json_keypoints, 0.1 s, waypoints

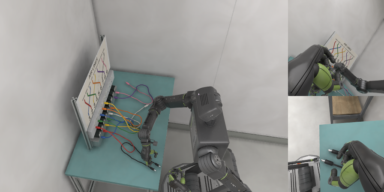R 327 26 48, -57 -1 -82, 53 76 -37, 17, tips 17 25 106, 17 69 108, 6 44 74, -10 40 66, -21 39 60. L 210 182 249, 8 -99 9, -87 -11 -49, 17, tips 17 -25 106, 17 -69 108, 6 -44 75, -10 -40 66, -21 -39 59. Base. Camera 370 875 1746, 1 -64 -77, -100 0 -2
{"right": {"points": [395.5, 27.5, 147.3, 317.7, 12.5, 55.3, 337.2, 40.4, 41.6], "thumb": [17.5, 24.7, 106.3], "index": [17.1, 69.4, 107.7], "middle": [6.1, 43.6, 74.2], "ring": [-10.1, 40.2, 66.1], "little": [-21.2, 38.9, 59.8]}, "left": {"points": [200.0, 300.7, 238.5, 193.5, 179.5, 240.2, 225.5, 183.6, 258.1], "thumb": [16.7, -24.5, 106.0], "index": [17.0, -69.0, 107.8], "middle": [6.4, -43.8, 74.5], "ring": [-9.8, -40.1, 65.8], "little": [-21.4, -39.1, 59.3]}, "base": [0.0, 0.0, 0.000]}

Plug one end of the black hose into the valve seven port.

{"right": {"points": [384.3, 13.2, 145.0, 316.9, 13.4, 44.0, 338.0, 43.5, 36.9], "thumb": [17.5, 24.4, 106.0], "index": [17.1, 69.7, 107.5], "middle": [6.3, 43.8, 73.7], "ring": [-10.2, 40.5, 65.7], "little": [-20.9, 38.8, 59.9]}, "left": {"points": [200.7, 299.8, 238.1, 194.1, 178.6, 240.2, 226.2, 182.8, 258.2], "thumb": [16.6, -24.4, 106.1], "index": [16.6, -69.0, 107.8], "middle": [6.4, -43.9, 74.8], "little": [-20.9, -39.0, 58.7]}}
